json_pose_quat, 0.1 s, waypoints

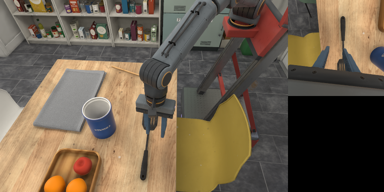R 482 691 133, -1 12 -99, 98 -18 -3, 48. Camera 452 1080 779, 11 -66 -74, -99 -12 -4
{"arm": {"position": [0.482, 0.691, 0.133], "rotation": [0.049, -0.768, -0.638, -0.034], "gripper": 0.048}}

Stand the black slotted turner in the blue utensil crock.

{"arm": {"position": [0.517, 0.720, 0.067], "rotation": [0.059, -0.708, -0.701, -0.059]}}
